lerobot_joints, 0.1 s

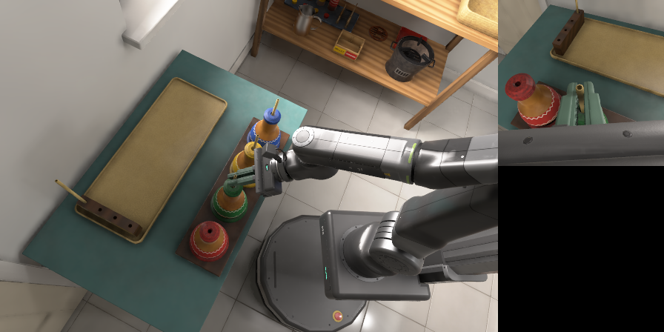R joints 30 14 112 77 26 83, 473 -144 254, 79 4 -61, 5 -100 0, 6. Torso joints 483. Base. Camera 524 130 991, -11 -39 -91, -99 -1 13
{"j1.pos": 30.0, "j2.pos": 14.0, "j3.pos": 112.0, "j4.pos": 77.3, "j5.pos": 26.3, "j6.pos": 82.7, "grip.pos": 6, "t1.pos": 483.1, "forward.pos": 0.0, "left.pos": 0.0, "turn_left.pos": 0.0}

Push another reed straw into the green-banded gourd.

{"j1.pos": 30.2, "j2.pos": 14.3, "j3.pos": 112.0, "j4.pos": 77.9, "j5.pos": 26.4, "j6.pos": 81.9, "grip.pos": 3, "t1.pos": 483.1, "forward.pos": 0.1, "left.pos": 0.1, "turn_left.pos": 0.0}
